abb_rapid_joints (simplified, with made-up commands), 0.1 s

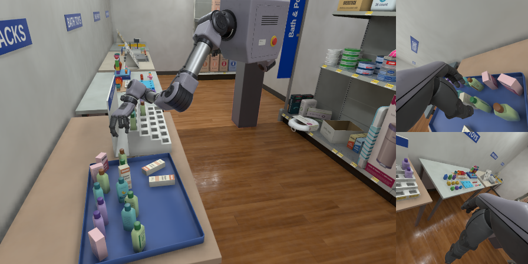R joints 24 37 132 -141 110 -155, 432 -248 468, 0 0 -100, 100 0 0, 96, tips 15 -12 123, 26 105 124, 5 106 125, -16 106 122, -40 102 103. L joints -20 42 105 1 -111 113, 232 592 227, -21 12 -97, 32 -93 -18, 55, tips 15 -12 125, 24 -82 126, 5 -82 126, -11 -40 66, -27 -38 59. Torso joints 756. Base. Camera -758 1012 742, 66 -60 -44, -66 -75 3
T_ROB_R: MoveAbsJ [23.5,37.0,131.6,-141.4,109.9,-154.8], v10, fine, tool0;
T_ROB_R: g_MoveTo 96.0;
T_ROB_R: Set_thumb [15.0,-12.0,123.1];
T_ROB_R: Set_index [25.9,105.4,124.4];
T_ROB_R: Set_middle [5.0,106.3,125.3];
T_ROB_R: Set_ring [-16.1,106.2,121.7];
T_ROB_R: Set_little [-39.7,102.0,103.2];
T_ROB_L: MoveAbsJ [-20.5,41.7,104.6,0.7,-110.7,112.6], v10, fine, tool0;
T_ROB_L: g_MoveTo 55.1;
T_ROB_L: Set_thumb [15.2,-11.9,124.9];
T_ROB_L: Set_index [23.6,-81.6,125.6];
T_ROB_L: Set_middle [5.0,-82.4,125.8];
T_ROB_L: Set_ring [-11.3,-40.3,65.9];
T_ROB_L: Set_little [-27.1,-37.7,59.0];
Set_torso [756.1];
Set_base [0.0,0.0,0.0];

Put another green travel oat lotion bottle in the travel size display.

T_ROB_R: MoveAbsJ [23.5,37.0,131.7,-141.4,110.0,-154.8], v10, fine, tool0;
T_ROB_L: MoveAbsJ [-17.0,42.2,99.8,10.1,-105.3,118.6], v400, fine, tool0;
T_ROB_L: g_MoveTo 55.0;
T_ROB_L: Set_thumb [15.3,-11.2,124.9];
T_ROB_L: Set_index [23.3,-81.6,125.7];
T_ROB_L: Set_middle [5.0,-82.5,125.8];
T_ROB_L: Set_ring [-11.4,-40.3,66.0];
T_ROB_L: Set_little [-27.3,-37.8,58.9];
Set_base [-0.1,0.0,0.0];
